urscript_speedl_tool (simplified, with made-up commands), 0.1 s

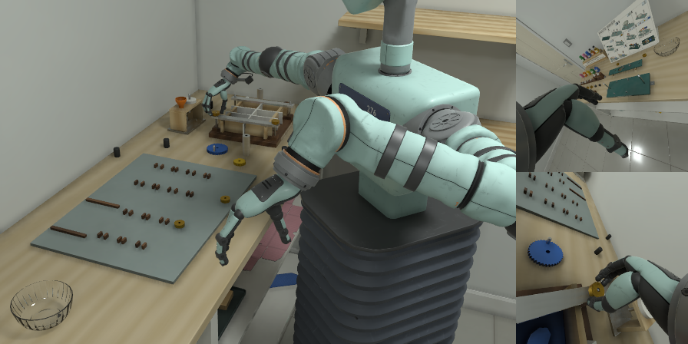R -134 740 1800, -2 100 -5, -91 -4 -40, 30, tips 12 18 104, 20 60 105, 5 61 105. L 3 466 639, 0 100 0, 91 0 42, 81, tips 13 10 103, 18 -89 104, 3 -90 105. Base. Camera 828, 1 48 88, 100 -2 0

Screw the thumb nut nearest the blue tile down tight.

right: speedl(in_tool([-0.011, -0.002, 0.003, -0.01, -0.01, 0.35]), a=5)
right: rq_move(188)
right: set_thumb([0.005, -0.018, 0.000])
right: set_index([0.000, -0.010, 0.000])
right: set_middle([0.000, 0.000, 0.000])
left: speedl(in_tool([0.000, 0.000, 0.000, 0.00, 0.00, 0.00]), a=5)
left: rq_move(0)
left: set_thumb([0.000, 0.000, 0.000])
left: set_index([0.000, 0.000, 0.000])
left: set_middle([0.000, 0.000, 0.000])
set_base([0.000, 0.000, 0.00])
